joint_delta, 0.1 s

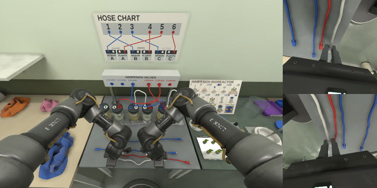R joints 73 -6 -132 107 -73 -19 122, 300 -125 49, 0 -30 -95, 100 -6 2, 12. L joints 72 4 -131 112 -75 -27 115, 309 187 47, 2 30 -95, -100 1 -2, 12. Torso joints 885. Base. Head 0 45. Camera 132 -1 783, 71 0 -70, 0 -100 0

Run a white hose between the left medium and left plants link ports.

R543511540528506498526488 L546547527554517486509488 B500500500
